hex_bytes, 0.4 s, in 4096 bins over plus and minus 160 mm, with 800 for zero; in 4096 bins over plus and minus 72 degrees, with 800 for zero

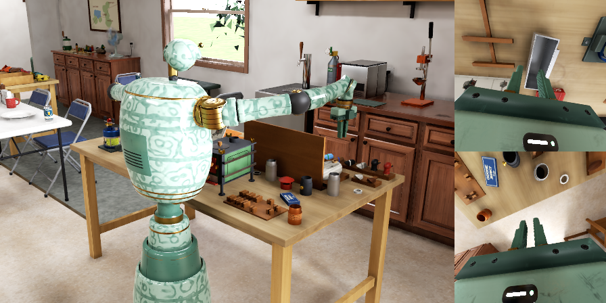R 487 552 1930, 0 100 0, 83 0 55, 14. L -485 739 2603, 0 100 1, -57 -1 82, 30. Base. Camera 872, 0 31 95, 100 0 0

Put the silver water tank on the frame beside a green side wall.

800800800800800800DEF8168228067FF80B7E0BA1800800800
